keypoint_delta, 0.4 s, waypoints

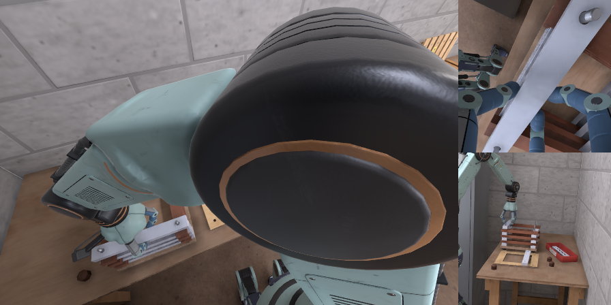R -230 525 127, 1 100 -2, -35 2 94, 33, tips 0 -29 147, 18 15 144, -17 15 145. Base. Head -13 53. Camera 681, 0 80 61, 100 0 0

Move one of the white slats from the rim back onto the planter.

R500505500498500504502500496t500499500i500501500m499500500 B500500500
